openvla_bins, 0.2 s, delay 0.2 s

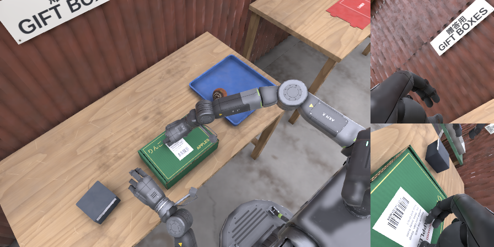R -48 67 1071, -23 24 94, -82 48 -32, 30, tips 15 24 124, 24 68 125, 6 69 125, -10 40 66, -21 39 59. L -170 188 884, -62 -21 76, 41 74 54, 18, tips 15 -30 124, 24 -63 125, 6 -63 125, -10 -40 66, -22 -39 60. Camera 1855, -2 -51 -86

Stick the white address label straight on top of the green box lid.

127 127 129 128 128 128 81 128 128 128 128 128 128 128 128 128 128 128 128 128 128 128 128 128 128 128 128 128 48 128 128 128 128 128 128 128 128 128 128 128 128 128 128 128
